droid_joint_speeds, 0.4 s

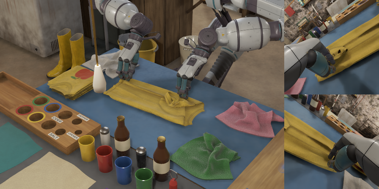R joints 120 16 -90 105 41 -78 78, 741 190 839, 13 4 -99, 95 27 13, 5, tips 22 46 152, 30 71 154, 6 71 154. L joints 53 90 -24 128 45 -62 68, 642 467 841, 13 4 -99, -95 -28 -13, 5, tips 22 -46 153, 30 -71 154, 6 -72 154. Torso joints 291. Base. Camera 1669 1529 1805, -50 -67 -55, -79 61 -3

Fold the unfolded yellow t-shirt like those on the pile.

[0.00, 0.00, -0.04, -0.01, -0.02, 0.03, 0.03, 0.95, -0.004, -0.022, 0.010, 0.000, 0.012, 0.008, 0.000, 0.005, 0.003, -0.03, -0.02, -0.03, 0.00, -0.06, 0.02, 0.03, 0.95, 0.000, 0.000, 0.000, 0.000, 0.000, 0.000, 0.000, 0.000, 0.000, 0.000, 0.000, 0.000, 0.000]
